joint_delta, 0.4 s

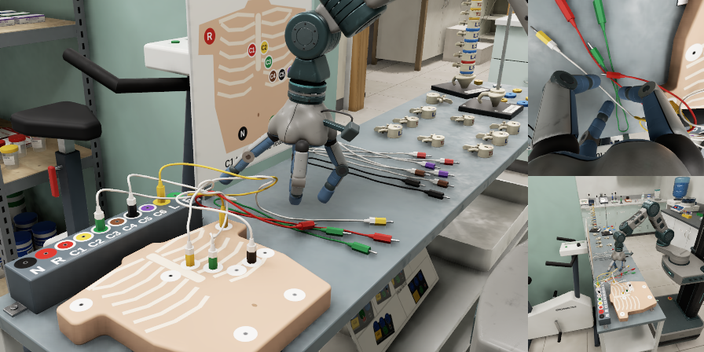R joints 63 -75 28 103 -3 44 -23, 537 -52 72, 6 5 -100, 80 59 8, 147, tips 0 -47 157, 18 0 157, 0 119 142, -18 0 157. Torso joints 549. Base. Camera 35 651 459, 58 -72 -39, -78 -63 0

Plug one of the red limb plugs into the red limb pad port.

R500499501500496500473501t500500500i500500500m500500500r500500500 B500500500
